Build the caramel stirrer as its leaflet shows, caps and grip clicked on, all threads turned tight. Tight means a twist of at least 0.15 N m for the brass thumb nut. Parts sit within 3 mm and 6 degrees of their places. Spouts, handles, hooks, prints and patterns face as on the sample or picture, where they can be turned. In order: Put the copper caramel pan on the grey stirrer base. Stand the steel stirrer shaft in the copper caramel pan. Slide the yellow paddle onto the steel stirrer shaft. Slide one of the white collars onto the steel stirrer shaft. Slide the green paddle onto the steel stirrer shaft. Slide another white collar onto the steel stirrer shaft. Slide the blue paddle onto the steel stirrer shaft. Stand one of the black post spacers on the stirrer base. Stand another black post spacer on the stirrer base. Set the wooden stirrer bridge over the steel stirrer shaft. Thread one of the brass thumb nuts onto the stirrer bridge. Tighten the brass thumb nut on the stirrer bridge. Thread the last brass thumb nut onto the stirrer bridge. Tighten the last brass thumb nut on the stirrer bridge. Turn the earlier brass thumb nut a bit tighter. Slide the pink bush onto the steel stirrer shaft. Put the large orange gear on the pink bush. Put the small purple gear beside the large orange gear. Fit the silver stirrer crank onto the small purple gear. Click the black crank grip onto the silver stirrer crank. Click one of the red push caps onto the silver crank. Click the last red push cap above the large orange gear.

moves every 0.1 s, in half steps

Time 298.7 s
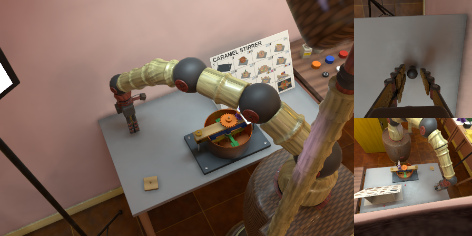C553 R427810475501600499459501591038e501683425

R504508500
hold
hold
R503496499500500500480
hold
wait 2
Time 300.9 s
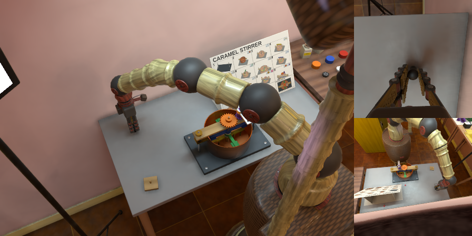C553 R428810475500600500459500591023e501683425

R536452491
R560442486
R582442479
R594448476
R599452474
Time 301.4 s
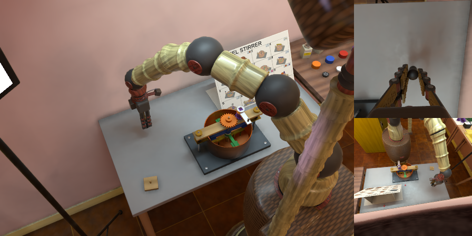C553 R444798471499600500459499591023e512662422

R597452475
R597452475
R599452475
R601452474
R599452474
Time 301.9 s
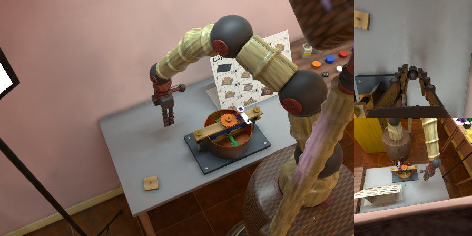C553 R473785463499600500459499591023e528641416

R599452475
R599452475
R599452475
R599450475
R599452475
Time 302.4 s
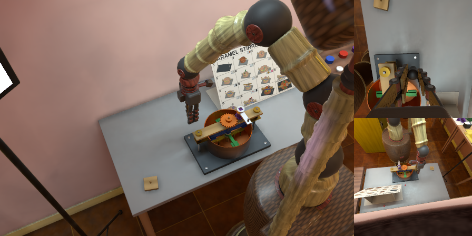C553 R499772456499600500459499591023e547626407

R599452475
R599452475
R599450475
R599452475
R598452477
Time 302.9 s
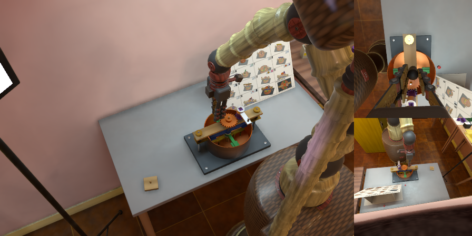C553 R525760449499600500459499591023e567614394

R598452477
R598452477
R591464479
R579480481
R552496489
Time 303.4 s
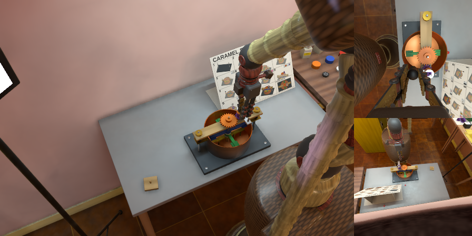C553 R547752444499600500459499591023e582608379

R528504496
R511504500
hold
hold
hold
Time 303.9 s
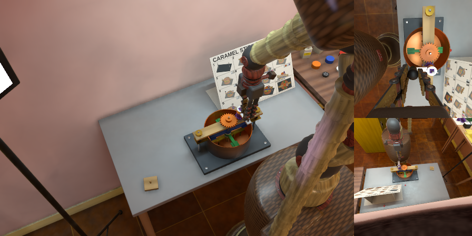C553 R550753443500600500459500591023e582608379

hold
hold
hold
hold
R503498499
R504498500
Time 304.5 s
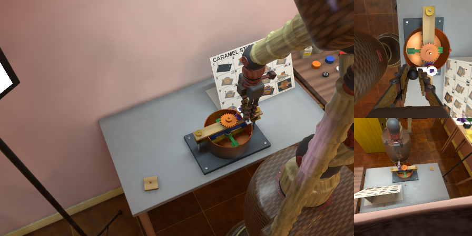C553 R550753443500600500459500591023e582608379

R506500500502500501500
R508500501504500502500
R509502499503500503500
R511502500505500504500
R513502501506500502500
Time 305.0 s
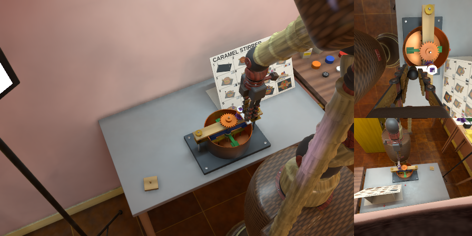C553 R552754444498600502459497591023e583608377

R513502501506500502500
R511502500506500502500
R508504501
R506506502502500501500
R504508502
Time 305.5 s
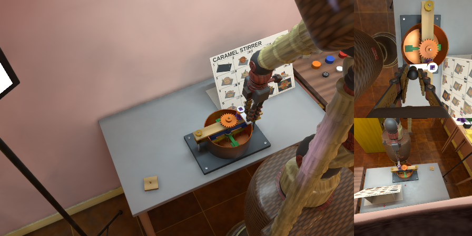C553 R554756444497600506459493591023e584609376

R504508502
R503508499
R503508499
R503508499
R502506501
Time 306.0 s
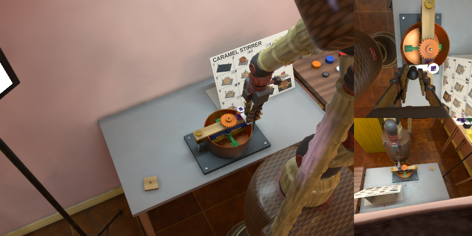C553 R554759444497600506459493591023e583610379

R500508500
R500508500
R503508499
R503506499
R503504499
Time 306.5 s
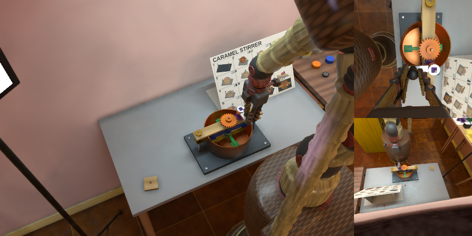C553 R554761445497600506459493591023e582610381

R503496499
hold
hold
hold
hold
hold
